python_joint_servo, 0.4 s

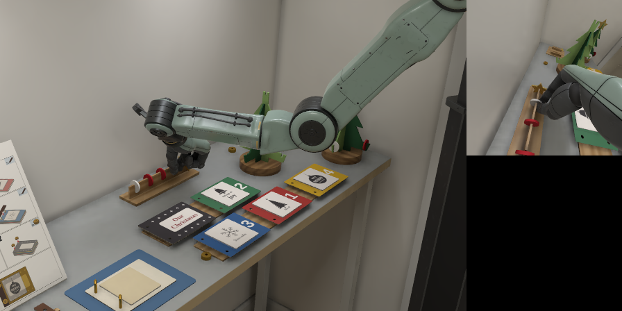R joints 36 29 61 -42 -98 128, 453 -471 43, 9 -33 -94, -94 -33 3, 0, tips 20 43 149, 23 61 150, 8 53 87, -13 48 77. Torso joints 725. Camera 979 1017 862, -37 -82 -44, -92 39 5
arm.servo_j([0.630, 0.509, 1.069, -0.739, -1.704, 2.237])
arm.gripper.move(0.000)
arm.move_thumb(0.020, 0.043, 0.149)
arm.move_index(0.023, 0.061, 0.150)
arm.move_middle(0.008, 0.053, 0.087)
arm.move_ring(-0.013, 0.048, 0.077)
torso.move(0.725)

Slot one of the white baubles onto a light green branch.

arm.servo_j([0.641, 0.481, 1.208, -0.752, -1.754, 2.127])
arm.move_thumb(0.020, 0.054, 0.147)
arm.move_index(0.023, 0.057, 0.149)
arm.move_middle(0.008, 0.053, 0.081)
arm.move_ring(-0.013, 0.048, 0.072)
